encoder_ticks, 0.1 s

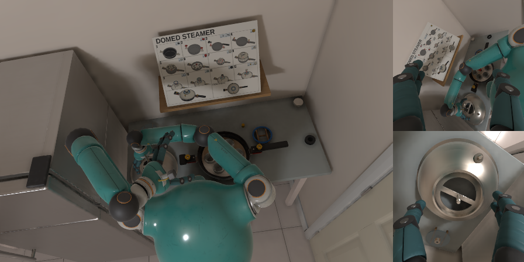R joints 107 -5 -67 64 -95 94 150, 347 231 952, -2 1 -100, -49 87 2, 126, tips 0 -73 145, 12 71 147, -12 71 147. L joints 158 49 -23 118 -68 109 -47, 103 9 1434, 70 -55 -45, -67 -29 -68, 126, tips 0 75 145, 12 -74 147, -12 -74 147. Torso joints 465. Base. Camera -279 -93 2178, 53 5 -85, -11 -99 -12
3261,1993,1288,2781,971,3117,3760,126,0,-73,145,12,71,147,-12,71,147,3845,2604,1782,3396,1277,3287,1508,126,0,75,145,12,-74,147,-12,-74,147,465,0,0,2048

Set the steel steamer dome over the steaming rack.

3244,1992,1274,2783,961,3102,3757,126,0,-73,146,12,71,147,-12,71,146,3844,2604,1782,3396,1276,3287,1507,126,0,75,145,12,-74,147,-12,-74,147,465,0,0,2048
